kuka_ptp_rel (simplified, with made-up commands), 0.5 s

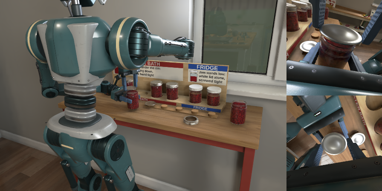R joints 77 19 -90 111 -102 90 -158, 348 -8 132, -1 0 -100, 94 -33 -1, 65. L joints 15 29 -46 94 112 -54 91, 344 -29 64, -10 -98 -18, -100 10 0, 67. Torso joints 475. Base. Camera -659 -641 531, 82 45 -36, 47 -88 -5

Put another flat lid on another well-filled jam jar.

R: PTP_REL {A1 -1.03, A2 1.54, A3 -1.12, A4 0.94, A5 -1.47, A6 -1.08, A7 -0.34}
R: GRIP(61.0)
L: GRIP(57.5)
